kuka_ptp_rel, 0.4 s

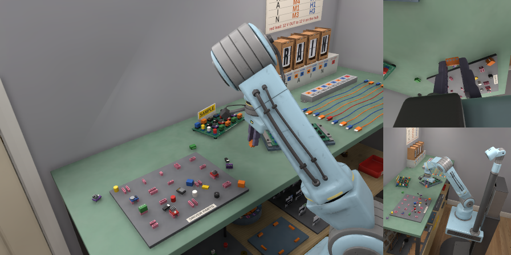R joints -29 35 -68 113 24 74 26, 477 -122 88, 4 11 -99, -95 30 0, 20. Torso joints 437. Base. Camera -110 469 577, 75 -47 -47, -57 -82 -8

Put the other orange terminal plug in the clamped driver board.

PTP_REL {A1 0.46, A2 11.05, A3 -10.96, A4 -2.90, A5 -3.86, A6 3.88, A7 19.43}
GRIP(0.0)
